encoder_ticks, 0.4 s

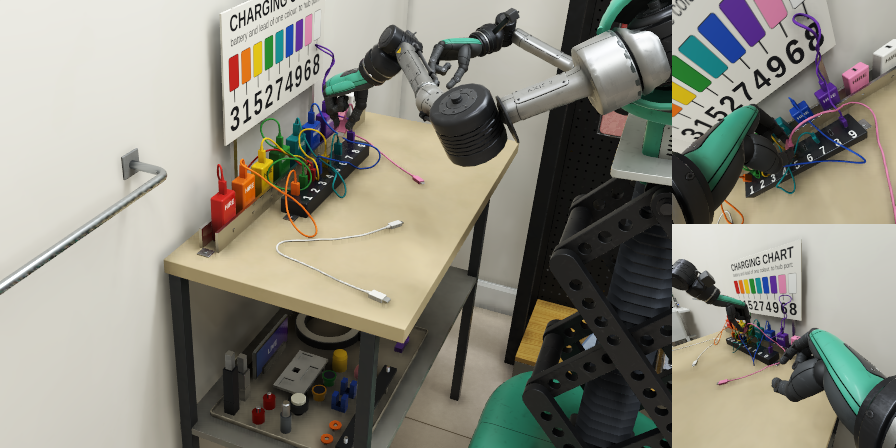R joints 9 25 19 91 90 -78 -25, 475 -269 144, 0 76 -64, 89 29 34, 14, tips 15 26 124, 16 67 126, 6 44 74, -10 40 66, -21 39 60. L joints 62 23 -68 87 28 -70 61, 590 19 126, 7 -8 -99, -100 3 -8, 4, tips 15 -34 124, 16 -60 125, 6 -45 62, -10 -43 56, -22 -42 51. Torso joints 309. Base. Camera 28 1398 744, 33 -80 -50, -92 -40 4
2149,2332,2259,3084,3074,1159,1762,14,15,26,124,16,67,126,6,44,74,-10,40,66,-21,39,60,2752,2314,1271,3042,2362,1256,2742,4,15,-34,124,16,-60,125,6,-45,62,-10,-43,56,-22,-42,51,309,0,0,2048

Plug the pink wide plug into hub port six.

2153,2274,2235,3039,3072,1202,1876,14,15,26,124,15,67,126,6,44,74,-10,40,66,-21,39,60,2704,2355,1344,3020,2437,1434,2759,0,17,-46,120,18,-49,122,6,-46,62,-11,-43,55,-21,-41,51,310,0,0,2048
